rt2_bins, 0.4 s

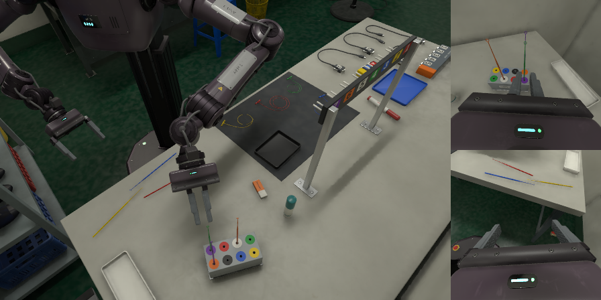R 397 -55 54, 38 70 -61, 92 -34 19, 110. L 637 396 150, 80 32 -50, 37 -93 0, 17. Camera 900 518 772, -60 -13 -79, -15 99 -5

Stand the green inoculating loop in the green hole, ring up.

0 128 128 128 128 128 128 0 159 140 108 128 129 127 254
